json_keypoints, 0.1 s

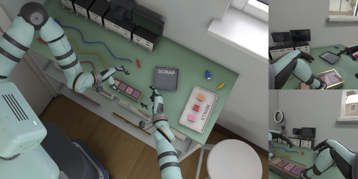R 554 -84 878, 1 79 -61, 89 27 37, 47, tips 12 -1 104, 13 79 105, 5 37 62. L 522 31 882, 34 -61 -72, -91 -39 -11, 70, tips 13 2 105, 18 -81 105, 4 -81 105. Camera 245 -338 1989, 24 26 -93, 74 -67 0
{"right": {"points": [552.6, -179.1, 951.6, 524.2, -93.3, 866.0, 583.3, -75.1, 890.4], "thumb": [12.3, -1.2, 104.2], "index": [13.0, 79.4, 105.5], "middle": [5.4, 36.5, 62.3]}, "left": {"points": [480.6, 104.1, 968.3, 480.8, 13.5, 877.6, 563.0, 48.8, 887.2], "thumb": [12.7, 1.9, 104.6], "index": [17.7, -80.6, 105.4], "middle": [3.5, -80.8, 105.2]}}

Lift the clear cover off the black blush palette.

{"right": {"points": [560.5, -162.5, 952.3, 522.1, -88.6, 859.7, 583.3, -67.8, 874.7], "thumb": [12.2, -1.1, 104.2], "index": [12.5, 79.9, 104.8], "middle": [5.3, 36.8, 62.9]}, "left": {"points": [490.7, 94.9, 966.8, 480.8, 8.8, 872.3, 565.2, 40.1, 878.0], "thumb": [12.9, 2.3, 104.4], "index": [17.7, -80.7, 105.4], "middle": [3.5, -80.9, 105.2]}}
